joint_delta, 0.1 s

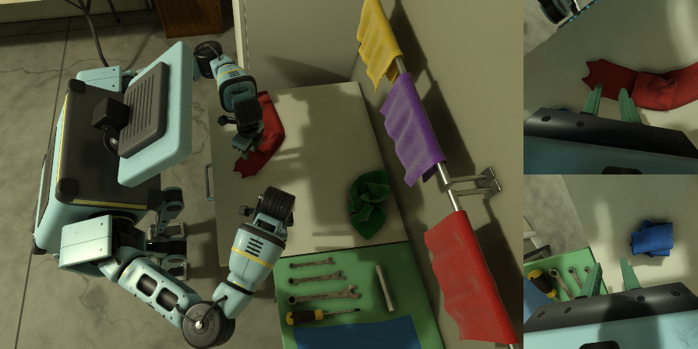R joints 139 48 -86 102 -79 102 -120, 524 -250 221, 0 -1 -100, 8 100 -1, 33. L joints 128 21 -77 99 96 -101 37, 490 46 186, -4 -5 -100, 67 74 -6, 31. Torso joints 252. Base. Camera 445 -549 1212, 6 44 -90, 99 -16 -1

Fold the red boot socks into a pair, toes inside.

L502470485524481500522500
